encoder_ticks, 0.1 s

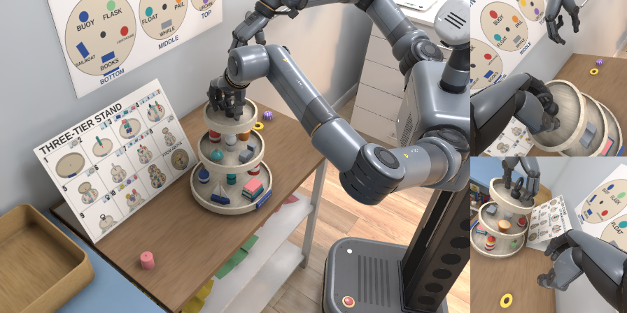R joints 102 75 -74 105 105 -64 15, 600 -128 304, 0 -1 -100, 77 64 0, 42, tips 17 18 124, 26 76 125, 6 76 125, -13 40 67. L joints 100 74 -72 102 110 -64 5, 597 126 296, -1 1 -100, -67 74 1, 41, tips 17 -18 124, 26 -76 125, 6 -75 124, -15 -74 121. Torso joints 542. Base. Camera 393 1017 970, 16 -72 -68, -98 -21 0
3205,2903,1207,3239,3247,1321,2216,42,17,18,124,26,76,125,6,76,125,-13,40,67,3186,2890,1224,3212,3303,1316,2102,41,17,-18,124,26,-76,125,6,-75,124,-15,-74,121,542,0,0,2048

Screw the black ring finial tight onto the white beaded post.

3205,2902,1206,3237,3246,1322,2215,42,17,18,124,26,76,125,6,77,125,-13,40,67,3244,2902,1146,3310,3106,1302,2518,41,17,-18,124,26,-75,125,6,-75,124,-16,-76,121,543,0,0,2048
